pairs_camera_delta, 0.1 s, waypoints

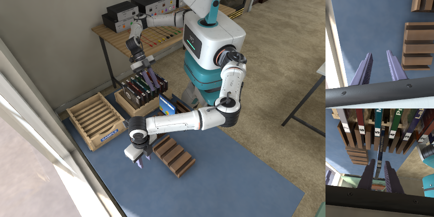R -43 -119 1041, 45 87 22, 76 -50 41, 25. L -79 229 807, 1 64 77, 65 -59 49, 38. Base. Camera 1693, -1 -64 -77

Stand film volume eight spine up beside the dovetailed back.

R: position x=+20 y=+38 z=+10 rotation rx=+0.1 ry=-0.4 rz=-0.2 | L: position x=+0 y=+0 z=-1 rotation rx=-0.1 ry=+0.2 rz=-0.3 | base forward=+0 left=+0 turn_left=+0.0
